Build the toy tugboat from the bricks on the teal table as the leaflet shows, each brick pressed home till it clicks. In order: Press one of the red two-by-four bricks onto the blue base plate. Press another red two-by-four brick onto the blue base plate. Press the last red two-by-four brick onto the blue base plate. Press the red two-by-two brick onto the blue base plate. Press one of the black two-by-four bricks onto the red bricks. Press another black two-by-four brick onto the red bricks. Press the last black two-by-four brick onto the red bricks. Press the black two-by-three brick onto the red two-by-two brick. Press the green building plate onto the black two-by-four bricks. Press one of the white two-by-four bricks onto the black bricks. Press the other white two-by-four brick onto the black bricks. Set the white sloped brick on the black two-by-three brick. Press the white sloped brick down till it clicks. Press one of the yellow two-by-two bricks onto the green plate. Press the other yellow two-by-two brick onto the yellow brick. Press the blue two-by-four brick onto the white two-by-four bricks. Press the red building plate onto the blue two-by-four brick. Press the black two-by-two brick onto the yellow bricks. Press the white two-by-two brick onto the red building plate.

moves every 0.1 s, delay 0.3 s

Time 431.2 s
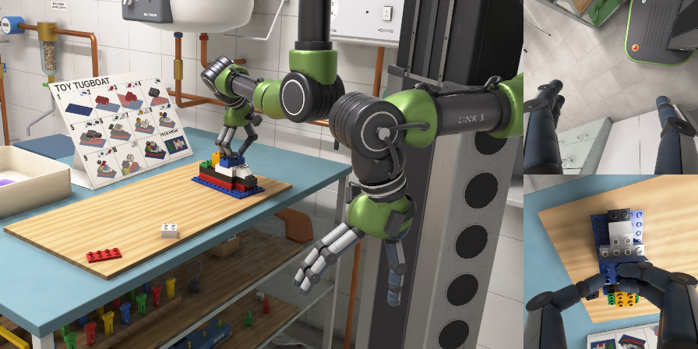C519 R489608602500600500432500426016t500484628i512518629m488517630e527549519 L536597416473596492592528526126t500575645i512426647m488426647e615523440

R487491478502513501500
R477494463505521505500
R469498450507528510500
R464503440509531515500
R462507436509532520500
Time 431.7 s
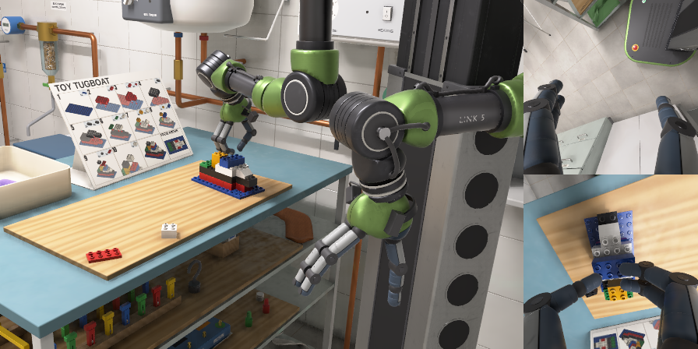C519 R485604596498600503424500435022t500480629i512519631m488519631e529549518 L536597416473596492592528526126t500575645i512426647m488426647e615523440

R461510433505530522500
R461511431499529523500
R461512429492527521500
R463513427486526519500
R465513426482525515500
